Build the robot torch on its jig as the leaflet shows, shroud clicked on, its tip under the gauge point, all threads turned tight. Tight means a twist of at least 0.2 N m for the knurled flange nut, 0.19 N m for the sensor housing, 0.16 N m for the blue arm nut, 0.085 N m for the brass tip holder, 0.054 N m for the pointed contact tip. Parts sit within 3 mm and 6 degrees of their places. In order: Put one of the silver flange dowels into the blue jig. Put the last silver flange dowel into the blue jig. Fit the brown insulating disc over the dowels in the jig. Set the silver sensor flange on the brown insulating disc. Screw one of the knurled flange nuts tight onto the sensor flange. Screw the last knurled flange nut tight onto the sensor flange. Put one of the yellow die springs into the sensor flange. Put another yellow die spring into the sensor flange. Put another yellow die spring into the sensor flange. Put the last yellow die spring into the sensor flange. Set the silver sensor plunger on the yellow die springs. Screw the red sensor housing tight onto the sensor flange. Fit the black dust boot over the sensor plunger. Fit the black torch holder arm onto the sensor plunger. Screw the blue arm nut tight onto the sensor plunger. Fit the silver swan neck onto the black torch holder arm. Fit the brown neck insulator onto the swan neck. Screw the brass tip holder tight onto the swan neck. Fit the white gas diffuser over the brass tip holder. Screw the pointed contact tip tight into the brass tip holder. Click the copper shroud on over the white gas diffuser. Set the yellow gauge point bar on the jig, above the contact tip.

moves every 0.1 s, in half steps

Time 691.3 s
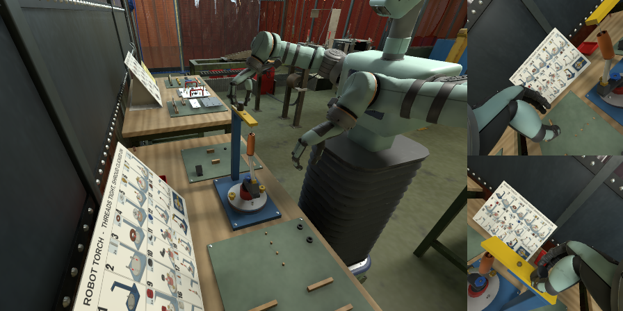C533 R508562429503599485405498468021t513522604i520555606m504556605e535528518 L548576362500600500594500534032t513483604i520438605m505438605e624528318

R503482503t500494500i500507500m500507500
R505472504t500495500
R510460510i500505499m501503500
R518452522t500499500
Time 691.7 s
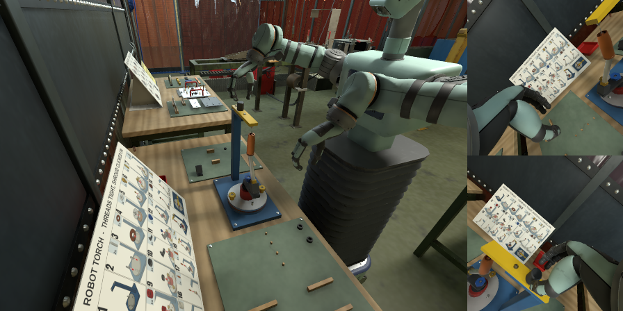C533 R509555431503599485405498468032t513517604i520561605m505562605e535525519 L548577362500600500594500534032t513483604i520438605m505438605e624528318

R536462545
R550476562
R550484565
R542486555501500498500
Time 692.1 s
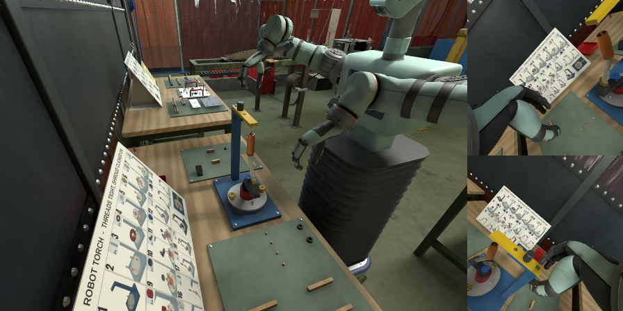C533 R518551443503599485405497468032t513517604i520562605m505562605e541520530 L548576363500600500594500534032t513483604i520438605m505438605e624528318

R532490539
R522492526
R513494513
hold
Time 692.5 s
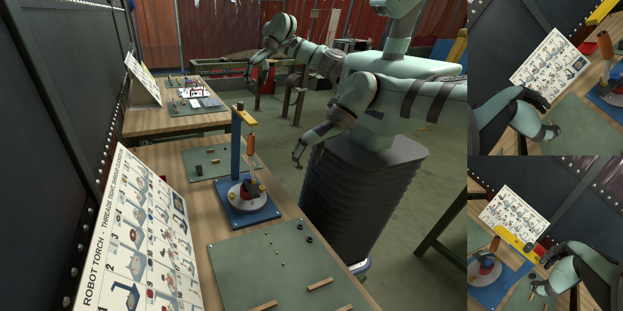C533 R522550448503599485405498468032t513517604i520562605m505562605e545519536 L548576362500600500594500534032t513483604i520438605m505438605e624528318

R502498501
hold
hold
hold
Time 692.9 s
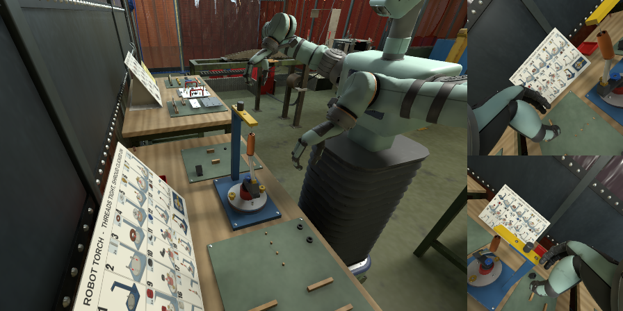C533 R522550448504599485405499468032t513517604i520562605m505562605e545519537 L548576363500600500594500534032t513483604i520438605m505438605e624528318

hold
hold
hold
hold
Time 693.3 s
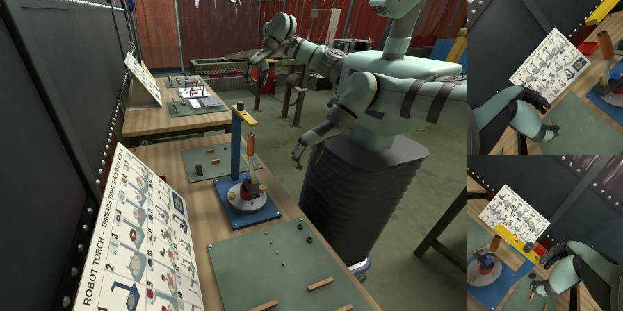C533 R522550448504599485405499468032t513517604i520562605m505562605e545519536 L548576362500600500594500534032t513483604i520438605m505438605e624528318

done
